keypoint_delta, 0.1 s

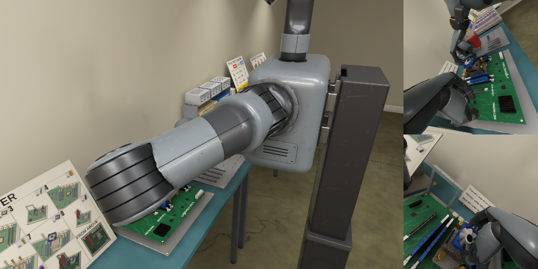R -152 592 904, 1 100 1, -90 1 43, 52, tips 16 13 124, 27 81 125, 6 81 124, -13 42 57. L -195 584 707, -1 100 0, 6 0 -100, 20, tips 17 -29 124, 25 -65 124, 6 -65 125, -13 -41 66. Base. Camera 702, 0 43 90, 100 0 0

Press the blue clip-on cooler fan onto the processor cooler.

R500518500487499506514499493t503534492i499483497m500483496r500500500 L500500501500500504500500495t500500500i500500500m500500500r500500500 B500500500
